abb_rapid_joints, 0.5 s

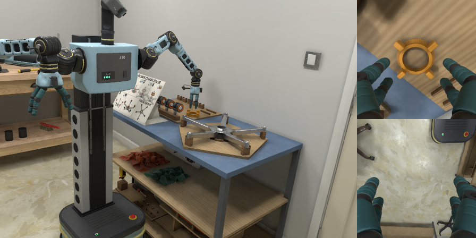R joints 56 104 -41 126 106 -98 -64, 323 -400 1060, 0 0 -100, 0 100 0, 112, tips 19 -66 131, 19 66 131, -19 66 131, -19 -66 131. L joints 47 126 -110 83 -45 44 63, 33 691 848, 0 0 -100, -64 77 0, 82, tips 18 49 131, 19 -49 131, -19 -49 131, -19 49 132. Torso joints 696. Base. Camera 1395 -821 1398, -67 68 -31, 69 72 7
T_ROB_R: MoveAbsJ [56.4,104.3,-41.4,125.5,105.7,-98.1,-64.3], vmax, fine, tool0;
T_ROB_R: g_MoveTo 111.7;
T_ROB_R: Set_thumb [18.6,-65.9,131.2];
T_ROB_R: Set_index [18.6,65.7,131.2];
T_ROB_R: Set_middle [-18.6,65.7,131.2];
T_ROB_R: Set_ring [-18.6,-65.7,131.2];
T_ROB_L: MoveAbsJ [46.9,125.9,-109.8,83.3,-45.5,43.8,62.9], vmax, fine, tool0;
T_ROB_L: g_MoveTo 81.5;
T_ROB_L: Set_thumb [18.4,48.8,131.2];
T_ROB_L: Set_index [18.6,-48.9,131.2];
T_ROB_L: Set_middle [-18.6,-48.6,131.3];
T_ROB_L: Set_ring [-18.6,49.0,131.5];
Set_torso [696.5];
Set_base [0.0,0.0,0.0];

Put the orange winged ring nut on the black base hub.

T_ROB_L: MoveAbsJ [47.8,123.9,-111.9,82.5,-45.1,42.1,62.8], vmax, fine, tool0;
T_ROB_L: Set_thumb [18.4,49.0,131.2];
T_ROB_L: Set_index [18.6,-49.3,131.1];
T_ROB_L: Set_middle [-18.6,-48.6,131.2];
T_ROB_L: Set_ring [-18.6,49.4,131.5];
Set_base [0.0,0.1,0.0];
